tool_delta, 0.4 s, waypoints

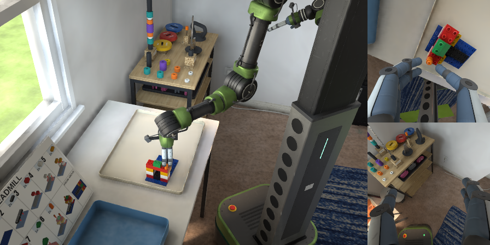R 552 804 1820, -33 69 65, 89 0 45, 126, tips 0 -75 146, 12 74 147, -12 74 147. L -32 1029 1026, 1 100 -8, -9 8 99, 27, tips 0 22 145, 12 -22 146, -12 -21 146. Base. Camera 1166, 2 63 78, 100 -4 0

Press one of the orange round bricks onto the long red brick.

R500500500500500500500 L500504523494501500499t500500500i500500500m500499500 B500500500
